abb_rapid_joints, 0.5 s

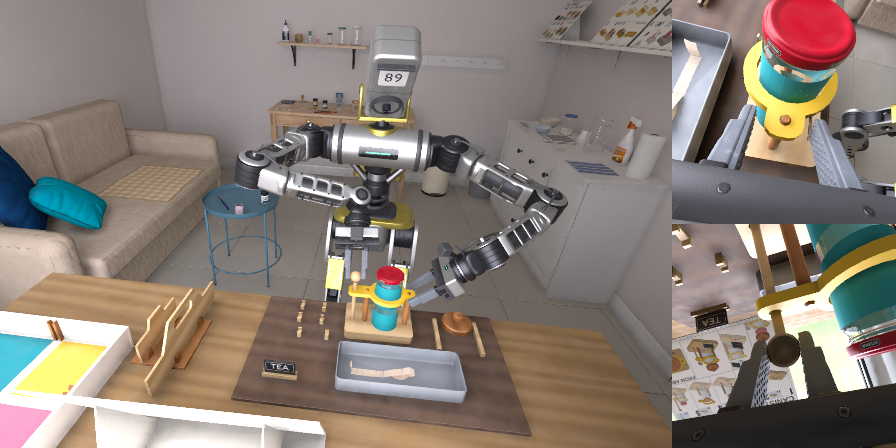R joints 90 21 -106 123 -149 85 -72, 452 -11 170, 77 11 -63, -10 99 5, 27. L joints 63 59 -76 101 -62 52 -62, 445 134 132, 6 -76 -64, -100 -8 0, 50. Torso joints 383. Base. Camera 1206 47 720, -87 -13 -48, -17 98 4
T_ROB_R: MoveAbsJ [90.2,20.8,-106.1,122.6,-149.5,85.1,-72.5], vmax, fine, tool0;
T_ROB_R: g_MoveTo 27.4;
T_ROB_L: MoveAbsJ [63.3,58.7,-76.2,100.8,-62.3,51.7,-61.7], vmax, fine, tool0;
T_ROB_L: g_MoveTo 50.1;
Set_torso [383.5];
Set_base [0.0,0.0,0.0];

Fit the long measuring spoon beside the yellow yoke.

T_ROB_R: MoveAbsJ [90.2,20.7,-106.2,122.7,-149.6,85.3,-72.3], vmax, fine, tool0;
T_ROB_R: g_MoveTo 41.4;
Set_base [0.1,0.0,0.0];
